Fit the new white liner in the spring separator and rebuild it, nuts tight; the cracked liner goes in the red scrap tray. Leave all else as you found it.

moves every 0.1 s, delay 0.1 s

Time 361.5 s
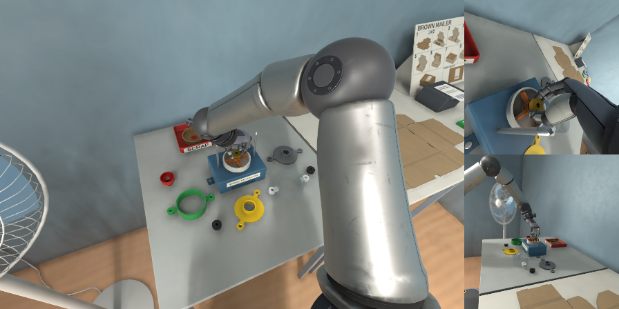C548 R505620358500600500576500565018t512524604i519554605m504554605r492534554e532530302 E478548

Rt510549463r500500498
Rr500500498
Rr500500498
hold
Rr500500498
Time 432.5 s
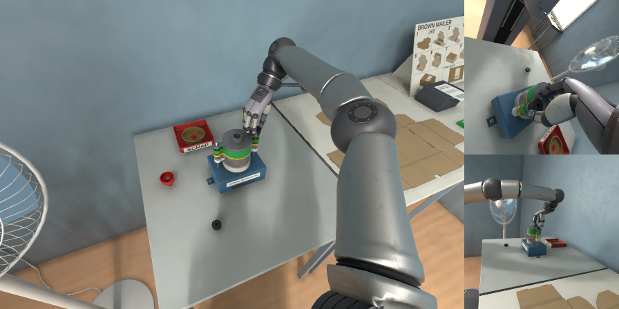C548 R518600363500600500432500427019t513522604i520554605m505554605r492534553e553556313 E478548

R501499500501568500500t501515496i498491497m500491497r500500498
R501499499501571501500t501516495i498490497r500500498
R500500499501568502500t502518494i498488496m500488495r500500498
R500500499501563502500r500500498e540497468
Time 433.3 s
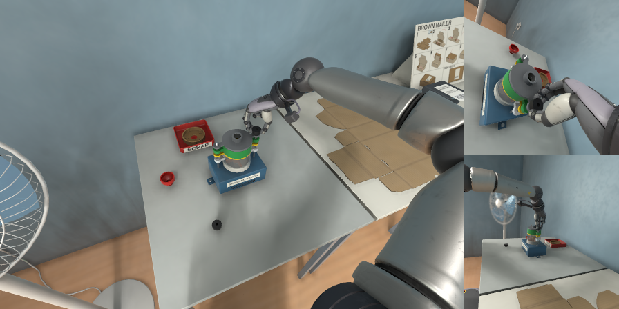C548 R518601364502600500412502548019t512523604i520555605m505555605r492535548e583552295 E478548

R500499499501550501500r500501499e494473490
R500499499501550500500
R500499499501550500500
R500499499501550500500
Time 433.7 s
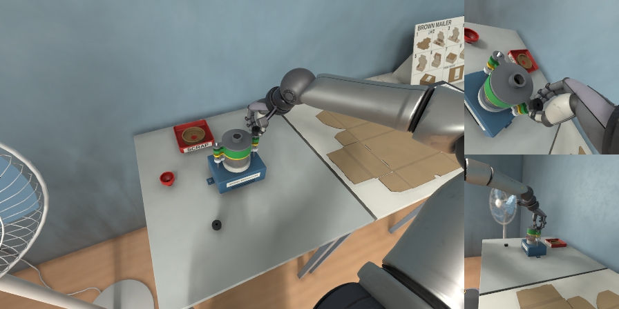C548 R518601363501600500450501587019t512523604i520554605m505555605r492536547e582543291 E478548

R501499499502550500500e465468504
R501499499502554500500
R501499499501561500500
R500499500501568500500e439480517
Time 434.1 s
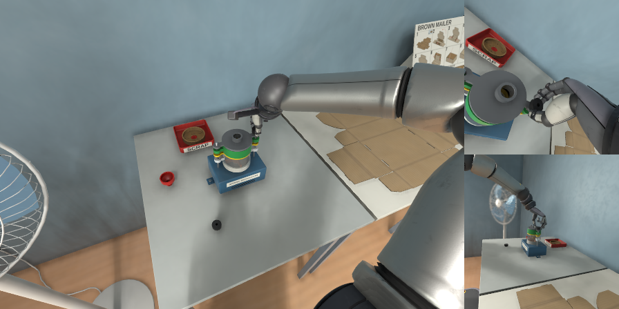C548 R518601363500600500503500600019t512523604i520554605m505555605r492536547e571532292 E478548

R500499499501573500500
R500499499501575499500t501515496i498490497m500491497
R500499499501575499500t501518495e439509524
R499499498501575499500t501520494m500491497
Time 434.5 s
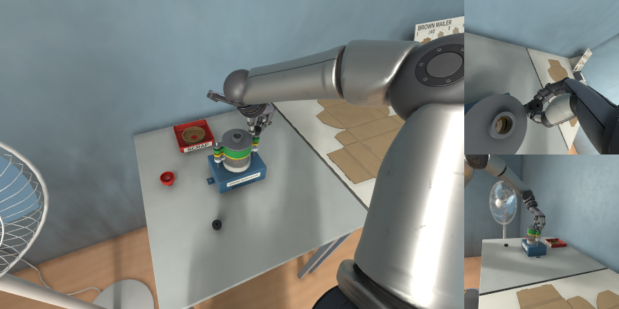C548 R519600364500600500573500569019t513521604i520553605m505553605r492536547e551527297 E478548

R499499498501575500500
R498499498501562500500m500491496e465527520
R498499498501539500500
R499499498500518500500
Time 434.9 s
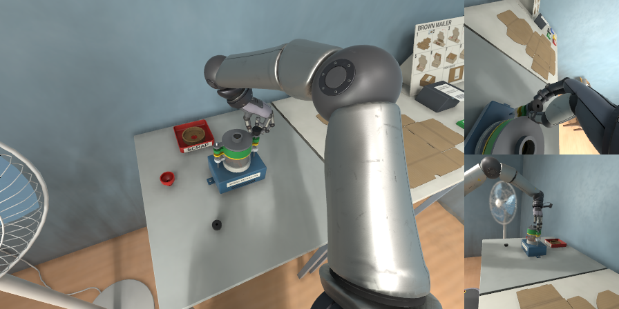C548 R519601364500600501600500494019t511521604i520553605m505554605r492536547e535534305 E478548

R499499498t504514496i499494498m500492497
hold
hold
R499499499500497500500t502511498i499495499m499494498
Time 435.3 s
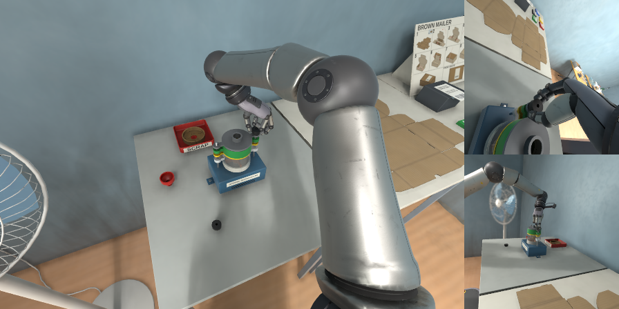C548 R518601363500600500598500478019t512521604i520553605m506554605r492536547e533537306 E478548

R499499499500490500500t500504499i499498499m500498499
R499499499500471500500t499499500i500501500m500501500
R500499499500451499500t499498500i500502500m500502500e526478484
R500499499500436499500t499497500i500503500m500503500
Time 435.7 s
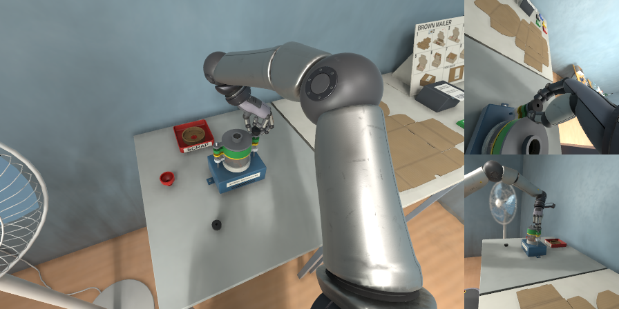C548 R518601364500600500599500489022t512521604i520555605m506555606r492536547e534535305 E478548

R500499499500429499500t499496500i500504500m500504500e549479477
R499499498500427500500t500495500i500506500m500506500r500499504
R498499498500427500500t501497500e562496478
R498499498500430500500t501500500r500499505
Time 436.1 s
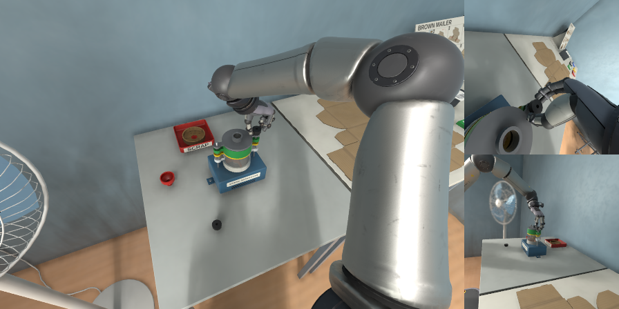C548 R519601364501600500581499558031t511516604i520559605m506560606r492535548e548528299 E478548

R498499498500434499500r500499505
R498499498500440499500e555521486
R498499498500445499500
R499499499500449500500r500500501
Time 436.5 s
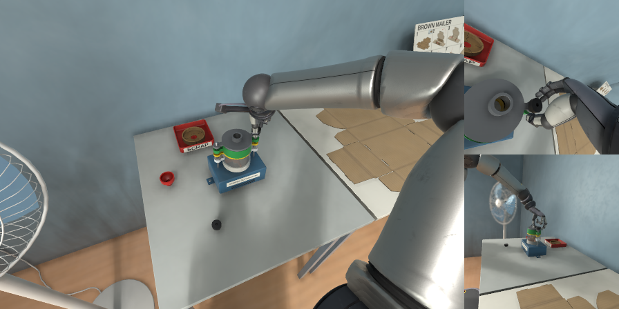C548 R518601364501600500512500599034t512516604i520562605m506563606r492534555e571532292 E478548

R499499500500450500500
R500499500501451500500e531535498
R500499500501451500500
R500499500501451499500
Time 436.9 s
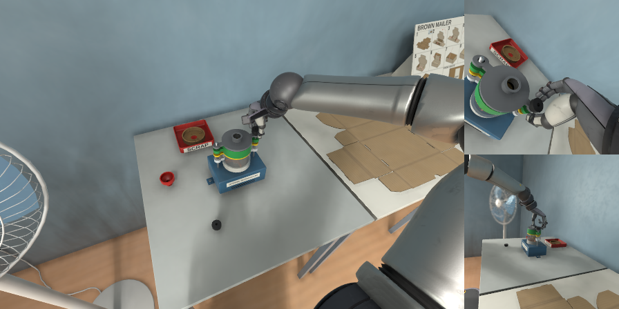C548 R518601363500600500464500593033t512516604i520562605m506563606r492534555e579540291 E478548

R500499500500451499500
R500499500500451499500
R499499500500450500500
R499500499500446500500
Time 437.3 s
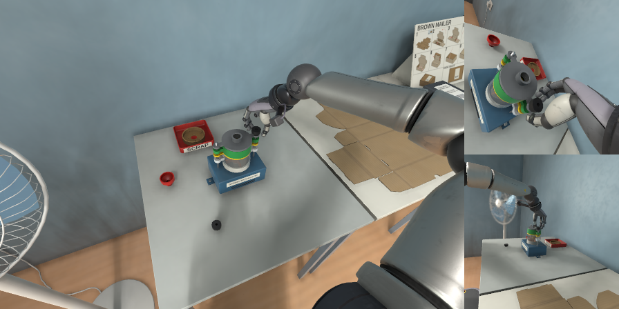C548 R518601364501600500421501562033t512516604i520562605m506563606r492534555e583549293 E478548

R499499499500442500500
R499499499500435500500
R498499499500430501500
R497499499500427501500
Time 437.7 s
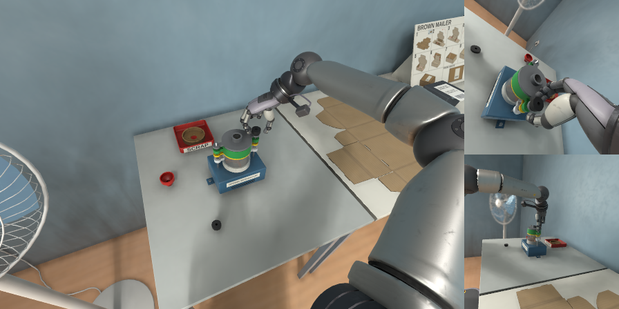C548 R519601364503600500400503505033t512516604i520562605m506563606r492534555e576553301 E478548

R497499499499430501500
R497499498499449501500
R498499498499471501500
hold
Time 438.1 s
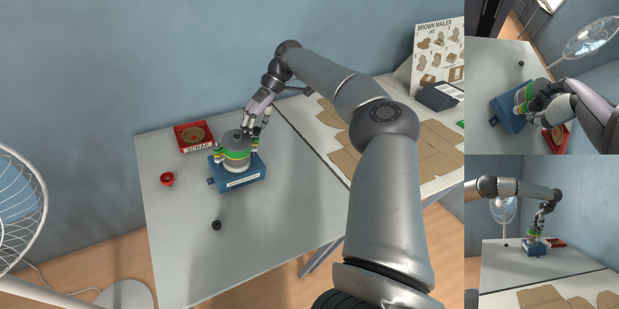C548 R518601364501600501424501435033t512516604i520562605m506563606r492534555e557555311 E478548

hold
hold
hold
Rt500505500i500495500m500494500
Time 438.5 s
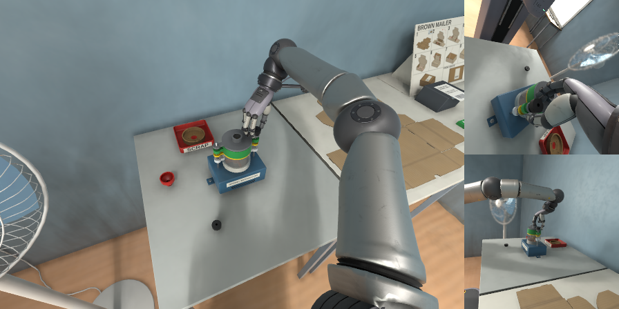C548 R518601363500600500431500428033t512516604i520562605m506563606r492534555e553556312 E478548

hold
Rt500505500i500495500m500494500
Rt500504500i500495500m500494500
Rt500504500i500495500m500494500
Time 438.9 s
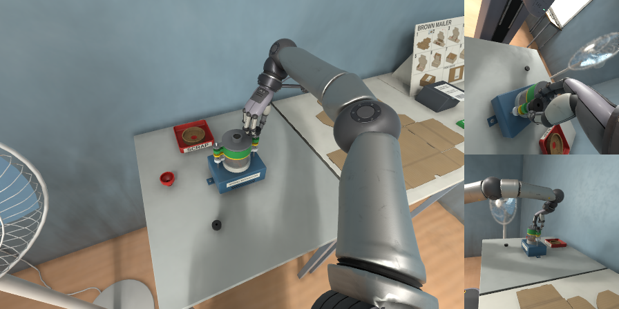C548 R518601363501600500431501428023t512521605i520556605m506556606r492534555e553556312 E478548

Rt500501500i500498500m500498499
R500499499t501508498i499497499m500496498
Rt502516495i498494497m499493496r500500498
Rt502521493i498491496m499490495
Rt502519494i499490497r500500497
R500498499501512500500t502519494m500489496e515500496
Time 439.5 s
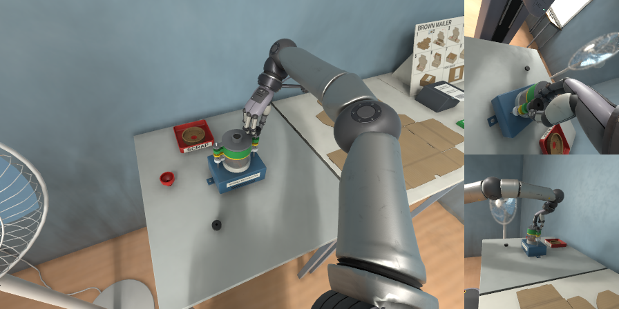C548 R518601363501600500431501428019t513523604i520555605m505555605r492534553e553556312 E478548

R500498499501534500500r500500498
R500498499501555500500r500500498
R500498499500569501500
R500498499500571502500i497490497r500500498
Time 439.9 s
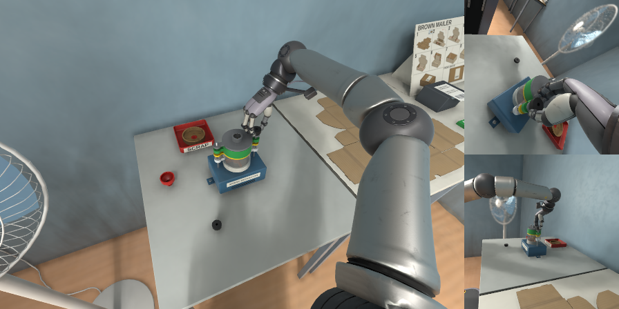C548 R518601364502600501409502458019t512524604i521555605m505555606r492534551e562555309 E478548

R500498499501568502500e551498464
R499498499501562502500i498489497r500501498
R499498499501557502500
R499498499501553502500
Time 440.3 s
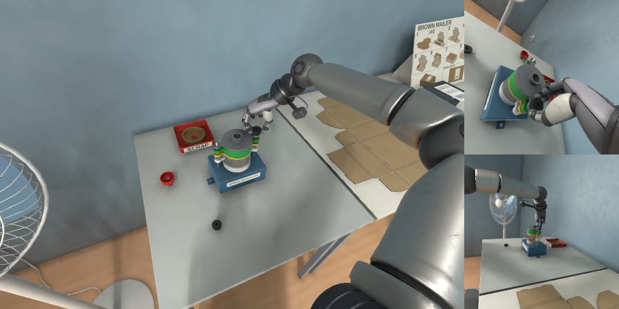C548 R519601364502600500405502530019t513524604i520555605m505555606r492534549e579553298 E478548

R499498499501551502500r500501499
R499498499501550501500
R499498499501550501500
R500498499501550501500e480461493
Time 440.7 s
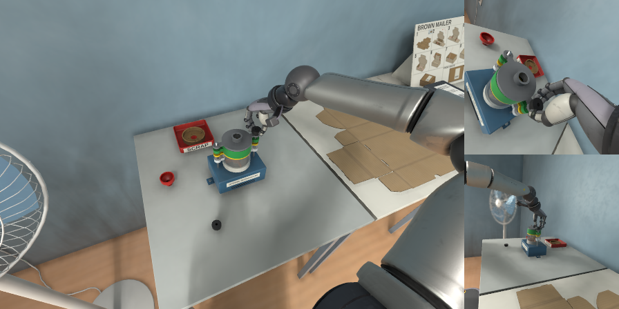C548 R518601364501600500436501577019t512523604i521555605m505555606r492536548e583547292 E478548

R500498499501550501500
R500498499501550501500
R500498499501550501500e461468504
R500498499501554500500
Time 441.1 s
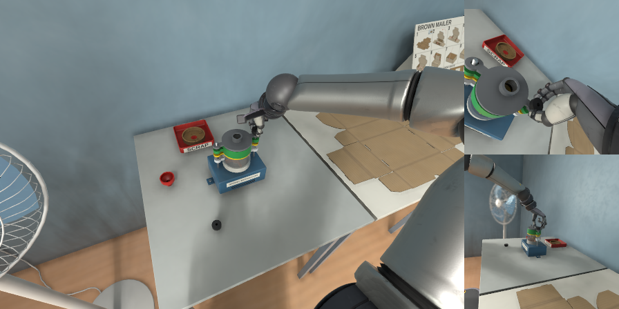C548 R518601363501600500485500599019t512523604i521555605m505555606r492536548e575535290 E478548

R500498500501561500500e446478513
R500498500501568500500t501513497i498492498m500492497r500501499
R500498500501573500500t501513496
R499498499501575500500t501516495e437502522
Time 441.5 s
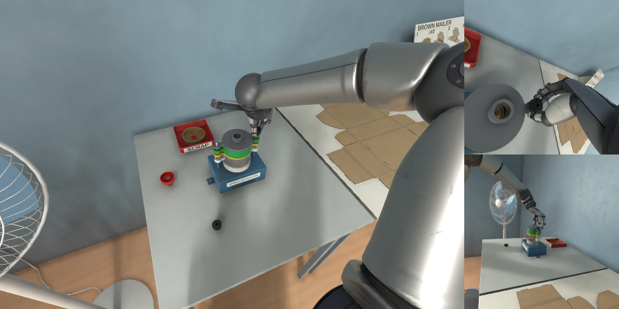C548 R519601364500600500559500581020t513522605i521554605m506554605r492536547e554526295 E478548

R499498499501575500500t501519494i498492498m499492497
R499499498501575500500t502522493i498492497
R499499498501575500500m499491496e455531525
R499499498501563500500
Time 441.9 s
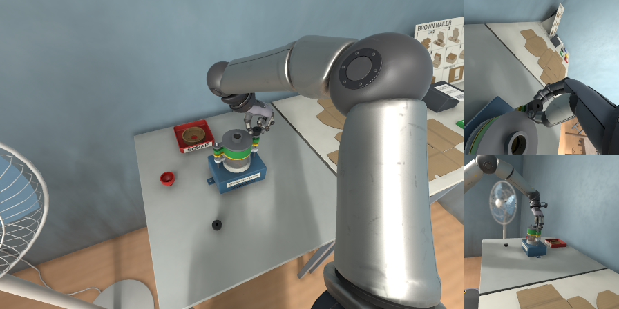C548 R519601364501600500600499510019t511522605i520553605m505554605r492537547e536531303 E478548

R499498498500540500500
R499498498500519500500
hold
hold
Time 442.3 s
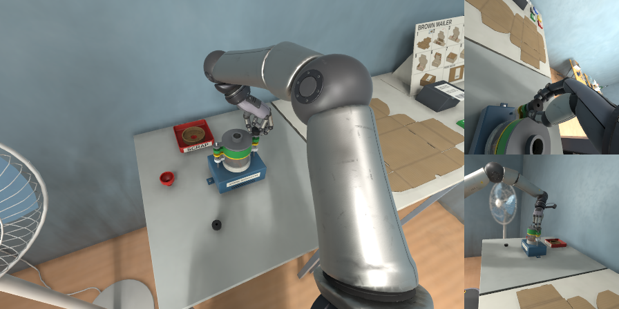C548 R518601363501600500597499476019t512522604i520554605m505554605r492537547e531536306 E478548

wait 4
R499497498
hold
hold
R500497498500497500500t501510497i499495498m500495498
R500497498500491500500t499500500i500499500m500499500
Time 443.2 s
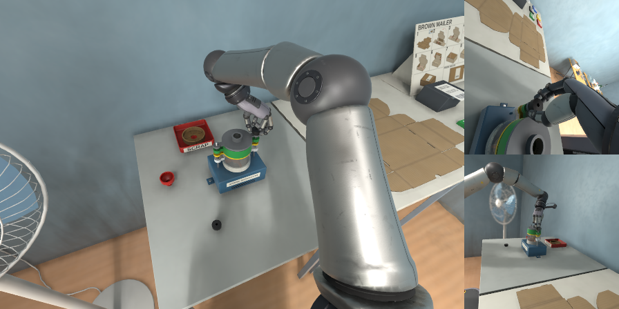C548 R518601363501600500597499475019t512523604i520554605m505554606r492537547e531536306 E478548

R500497498500472500500t500498500i500501500m500501500
R500498498500451500500t500498500i500503500m500503500e526475483
R500498499500436500500t500497500i500504500m500504500
R499499499500429500500t500495500i500506500m500507500r500499502e548476477
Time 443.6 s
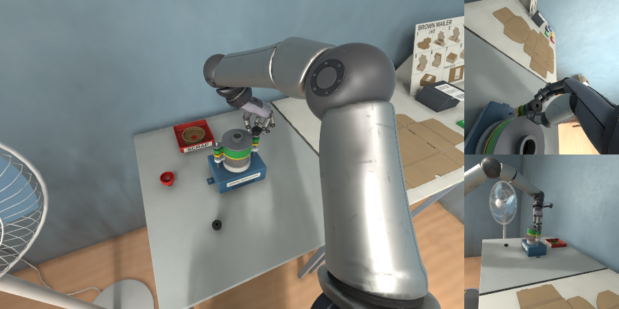C548 R519600363501600500600499508025t513519605i520557605m505557606r492537547e534532303 E478548

R499499499500426500500r500499504
R498499498500426500500t500498500m500503499r500499504e562493477
R498499497500428499500r500499505
R497499497500431499500t500501500r500499504
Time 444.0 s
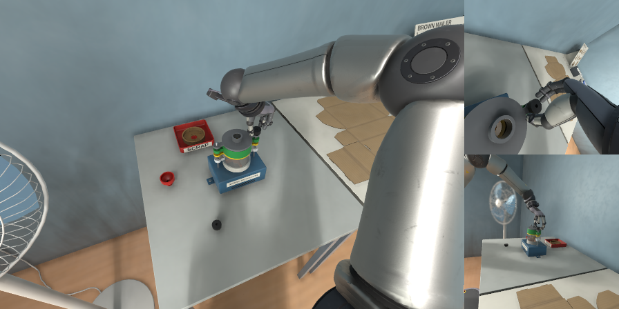C548 R519600364500600500563500578034t512516605i520562605m505562605r492535550e550525296 E478548

R498499498500437499500r500499504e559520486
R498499499500443500500
R499499499500448500500
R499499499501450500500
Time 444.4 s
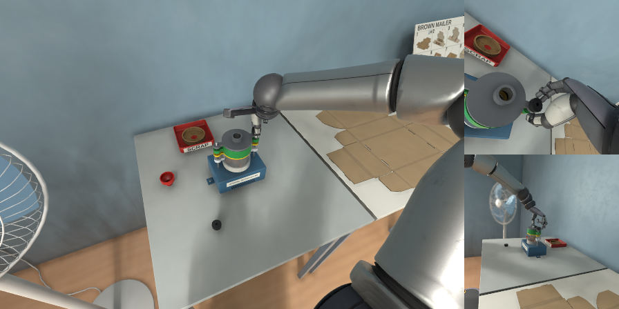C548 R518600363500600500498500600033t512516605i520562605m505562605r492534555e569530291 E478548

R500499500501451500500e534537499
R500499500501451500500
R500499500500451500500
R500499500500451500500
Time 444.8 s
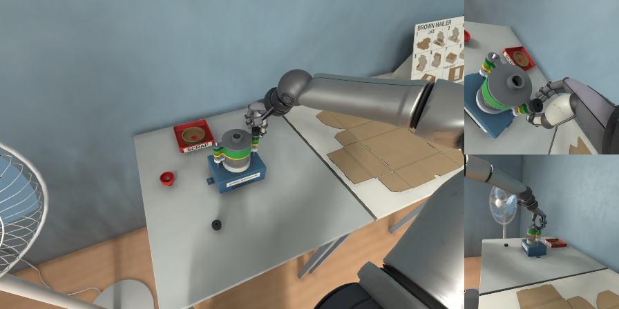C548 R518600363500600500441500581033t512516605i520562605m505562605r492534555e582544291 E478548

R500499500501451500500
R500499500501450500500
R499499500501446500500
R499499499500441500500
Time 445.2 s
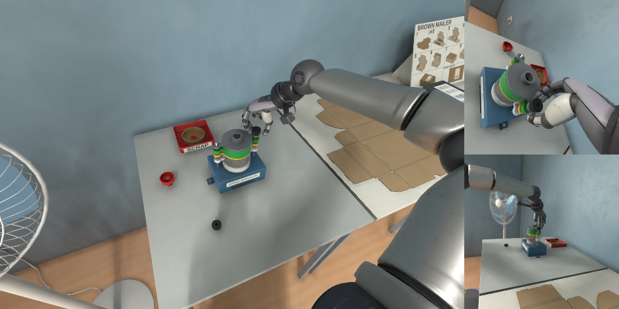C548 R518600363501600500411501545033t512516605i520562605m505562605r492534555e582550294 E478548

R498499499500435500500
R498499499500430501500
R497499499500427501500
R497499499500429501500
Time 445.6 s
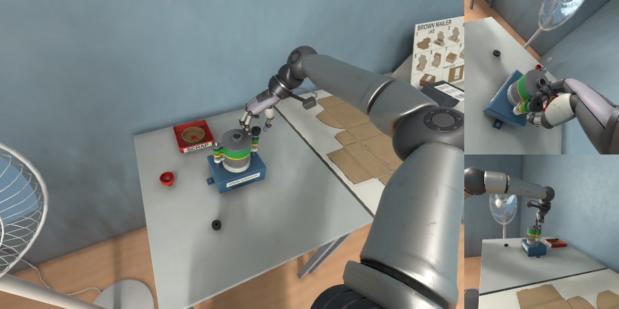C548 R519600363502600500403502475033t512516605i520562605m505562605r492534555e572553303 E478548

R498499498500448501500
hold
R500498498500488500500
hold
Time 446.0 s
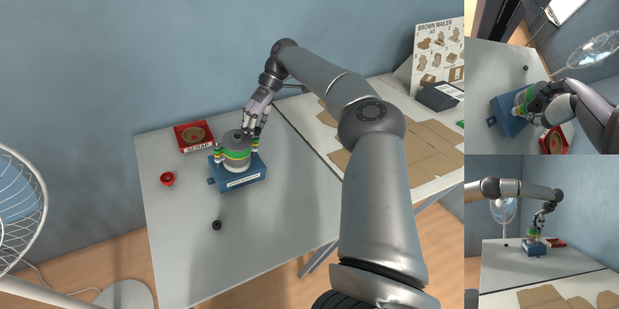C548 R518600363500600500430500429033t512516605i520562605m505562605r492534555e555555312 E478548

hold
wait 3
R500499499
R500500499
hold
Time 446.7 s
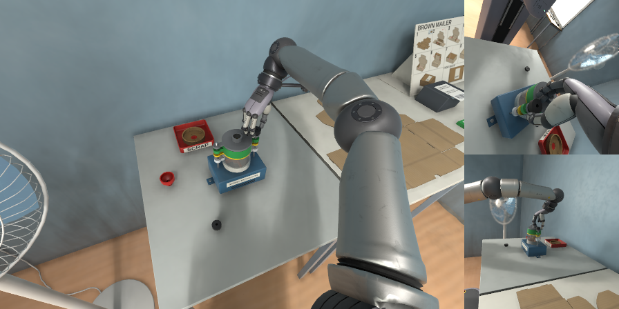C548 R518600363500600501431501427033t512516605i520562605m505562605r492534555e553555312 E478548

hold
R500500499t500505500i500495500m500496500
hold
Rt500505500i500495500m500496500
Rt500505500i500495500m500496500
Rt500502500i500495500m500496500
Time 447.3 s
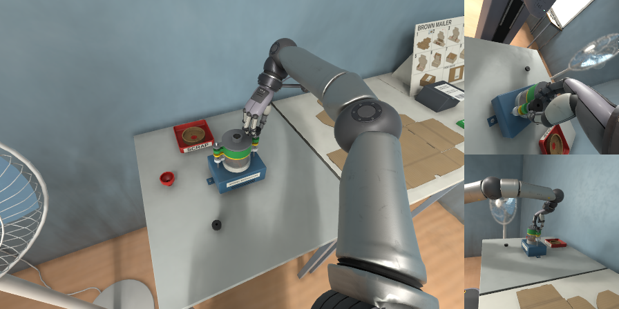C548 R518601363500600501431501427025t513521605i520557605m505559605r492534555e554556312 E478548

Rt500499500i500497500m500496500
Rt500505499m500499500
Rt501513496i499495498m500496498r500500499
R500499500t502521494i498491497m500493497r500500497
Rt502521493m500492496
